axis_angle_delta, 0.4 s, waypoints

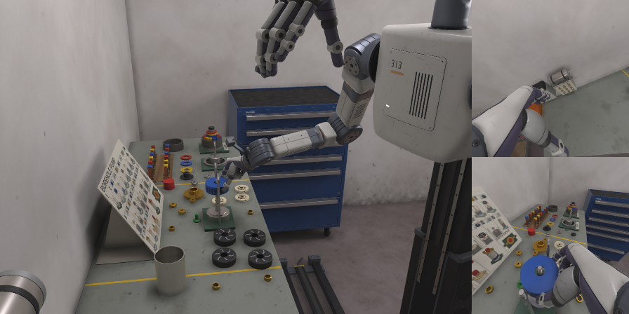R 383 -538 951, 52 -15 -84, -26 -97 1, 48, tips 14 4 125, 14 88 126, 6 45 63, -10 43 56, -22 42 51. L 531 191 1496, 0 0 -100, -100 0 0, 96, tips 15 12 123, 21 -106 124, 4 -106 125, -13 -107 122, -28 -104 102. Base. Camera 823 665 1589, -35 -85 -39, -92 38 -1

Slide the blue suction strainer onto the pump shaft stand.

right position: -0.1 0.1 -5.6; rotation: 0.52 -0.80 -0.30 0.1; gripper: 3.3; thumb: 0.1 2.5 -0.2; index: 0.2 -2.4 -0.2; middle: 0.0 0.0 0.0; ring: 0.0 0.0 0.0; little: 0.0 0.0 0.0
left position: 0.0 0.0 0.0
base: 0.0 0.0 0.0
